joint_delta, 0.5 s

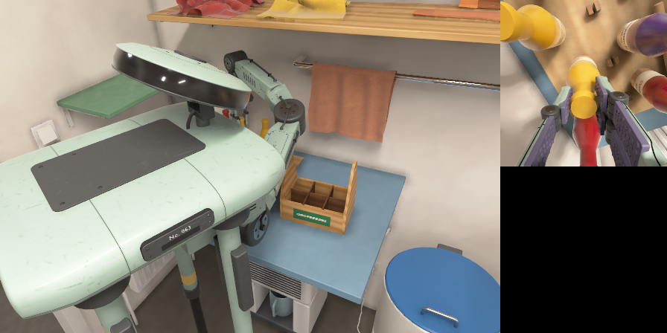R joints -19 110 -85 64 106 -103 -1, 597 489 167, 0 0 -100, -100 7 0, 28. Torso joints 618. Base. Camera -157 -571 817, 49 67 -56, 78 -63 -6

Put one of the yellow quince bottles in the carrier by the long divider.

R502521523488508468497472 B500500500
